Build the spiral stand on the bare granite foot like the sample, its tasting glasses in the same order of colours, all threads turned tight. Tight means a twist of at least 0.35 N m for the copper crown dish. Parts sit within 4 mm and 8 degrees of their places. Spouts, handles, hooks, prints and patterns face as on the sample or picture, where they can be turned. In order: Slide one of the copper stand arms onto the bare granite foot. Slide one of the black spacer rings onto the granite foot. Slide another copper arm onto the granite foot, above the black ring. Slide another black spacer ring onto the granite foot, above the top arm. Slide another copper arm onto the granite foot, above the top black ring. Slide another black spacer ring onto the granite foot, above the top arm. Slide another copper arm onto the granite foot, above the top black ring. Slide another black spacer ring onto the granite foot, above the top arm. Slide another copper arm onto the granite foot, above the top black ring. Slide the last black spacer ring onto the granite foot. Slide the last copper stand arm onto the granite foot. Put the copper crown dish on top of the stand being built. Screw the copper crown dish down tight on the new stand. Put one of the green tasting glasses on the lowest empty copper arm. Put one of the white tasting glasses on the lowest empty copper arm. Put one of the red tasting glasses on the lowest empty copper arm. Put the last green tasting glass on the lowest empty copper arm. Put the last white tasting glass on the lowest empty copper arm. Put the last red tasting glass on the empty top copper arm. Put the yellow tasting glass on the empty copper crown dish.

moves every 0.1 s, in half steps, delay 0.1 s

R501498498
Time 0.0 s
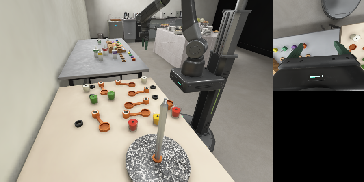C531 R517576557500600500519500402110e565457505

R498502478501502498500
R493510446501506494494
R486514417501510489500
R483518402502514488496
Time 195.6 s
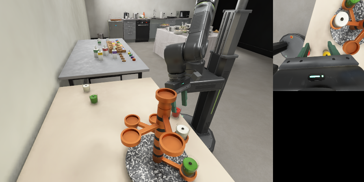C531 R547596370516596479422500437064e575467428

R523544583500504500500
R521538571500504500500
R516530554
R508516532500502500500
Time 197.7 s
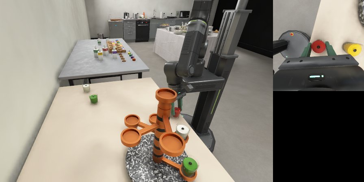C531 R553619391516597479420500440048e569474420

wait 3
R501466503
R498434499
R490416490
R478414474500502500500
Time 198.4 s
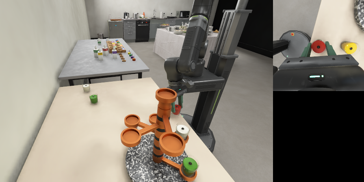C531 R553613391516597479420500440048e571469426

R460426453500504500500
R447442439500504500500
R440452431
R436454429500502500500
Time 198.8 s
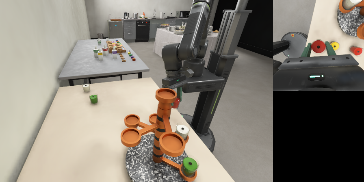C531 R545597381515597479419500442048e574464432

R436454429500504500500
R438456430499504502500
R438456430497504501500
R441460433
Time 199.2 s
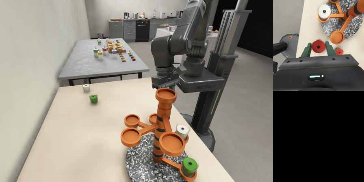C531 R532587365515597479418500443048e570468429

R452484446500504500500
R468510462
R486514481499502502500
R496504495
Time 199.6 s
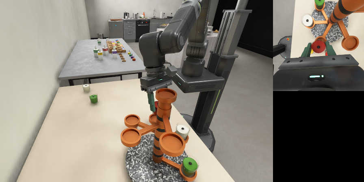C531 R521584353515597479416501445048e564474422

hold
hold
R502508501
R502518501
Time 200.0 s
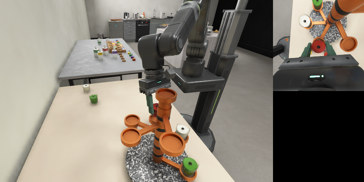C531 R520585352514597479416500446048e564475421

R501522503
R501518503498500499512
hold
R503500504
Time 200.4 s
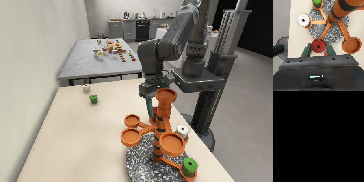C531 R520590352514597478416500446048e563477420

hold
hold
hold
hold
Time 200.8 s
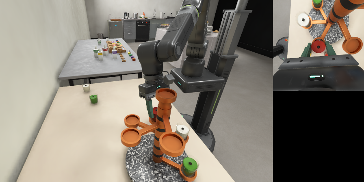C531 R520590352514597478416500446048e563477420

hold
hold
hold
R497468510
R488442518
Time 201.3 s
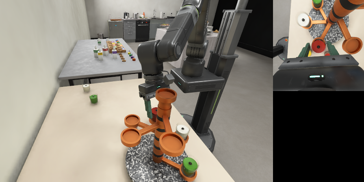C531 R520590353514597478416500446060e563477420

R463450539500502500500
R437480557500504500500
R423504565500504500500
R421520566500504500503
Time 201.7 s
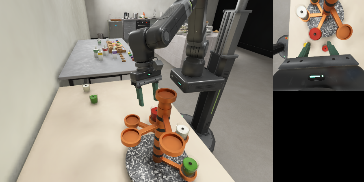C531 R510582361514596478415500447060e561473426

R421528566500504500500
R421528566502504501500
R420526566502504501500
R420526566500504500500
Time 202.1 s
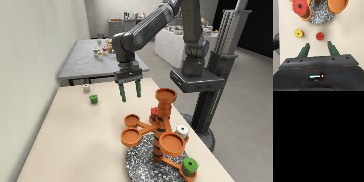C531 R493588375513597478414500450063e550476430

R420526566499504502500
R422528567499504502500
R420526566500504500500
R421526566502504501503
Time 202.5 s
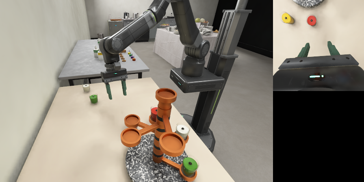C531 R475594389513596477412500452063e538482434

R421528564502504501500
R423528565500504500500
R420526566499504502500
R420526566499504502500
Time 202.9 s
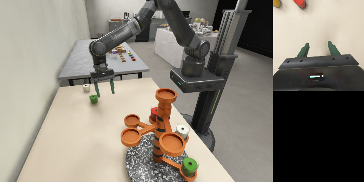C531 R458600403512597477411501455066e526490439

R421526564
R424526563500504500500
R433522555
R449518543501502503503
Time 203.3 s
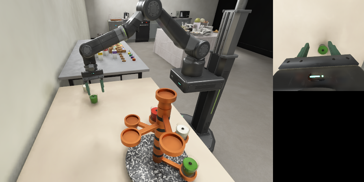C531 R441606416512596476410500457066e515501445

R473508524501502503500
R492500510
R499498502500500500500
R502498501500500500503
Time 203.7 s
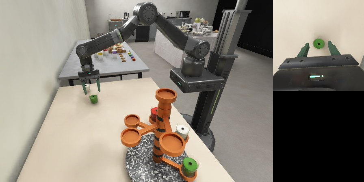C531 R435608421511597477409500458069e510506448

hold
hold
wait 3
R503498499
hold
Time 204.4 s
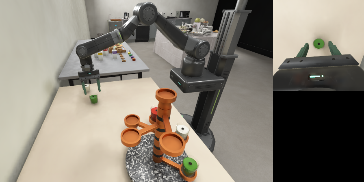C531 R436608421511597477409500458069e510507448

hold
hold
R502526501
R500552500
R500558500
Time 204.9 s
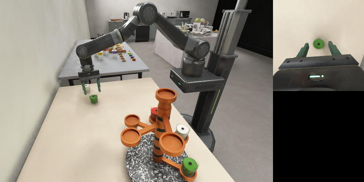C531 R436610420511597477409500458069e510507448

R502540501
R504520502
R502504501
hold
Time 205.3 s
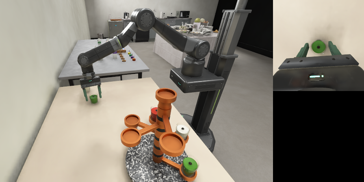C531 R436619420511597477409500458069e508513447

R502498501500500500466
hold
hold
hold
hold
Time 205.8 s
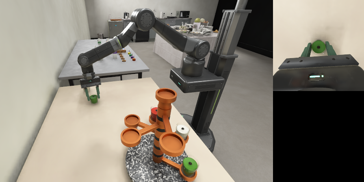C531 R436619420511597477409500458048e508513447

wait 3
R502464501
R504430497
R514410483
R529416464500502500500
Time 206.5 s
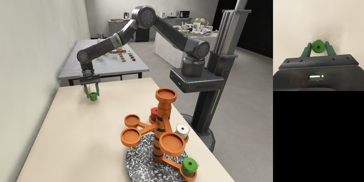C531 R436612420511597476409500458048e510509448

R546432441
R559450425500502500500
R564462417500504500500
R565464415
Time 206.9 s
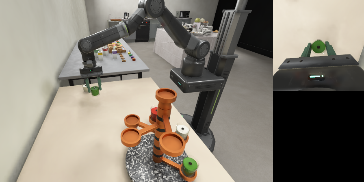C531 R445598408510597477409500459048e519497443

R564464417498502499500
R564462417498502499500
R564462417500504500500
R566462417
